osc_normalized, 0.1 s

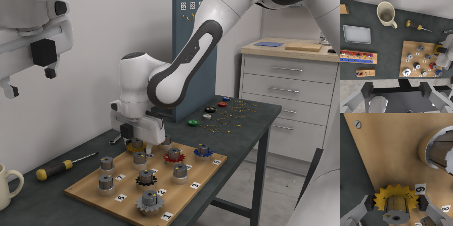R 632 -65 36, 0 0 -100, -99 14 0, 71. L 597 283 330, 16 -12 -98, 9 -99 14, 80. Camera 93 626 477, 49 -80 -36, -85 -52 0

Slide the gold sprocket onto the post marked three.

[0.000, 0.000, 0.019, 0.000, 0.000, 0.000, -0.43, 0.000, 0.000, 0.000, 0.000, 0.000, 0.000, -1.00]
